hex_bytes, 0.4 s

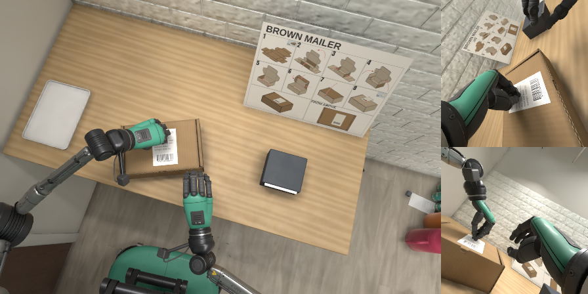R -83 870 136, -10 50 86, -4 -87 50, 16, tips 15 31 124, 21 62 126, 4 62 125, -13 63 122, -27 65 109. L -183 930 264, 7 97 21, -94 14 -31, 0, tips 13 -45 123, 20 -51 125, 4 -51 126, -12 -51 121, -28 -53 110. Base. Camera 1874, 0 97 25, 100 0 0

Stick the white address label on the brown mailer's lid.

800800800800800800D4E800800800800800800800800800800800800800800800889806737800800800FFF7FE83E81980B7DB8178007F380D800800800800800800800800800
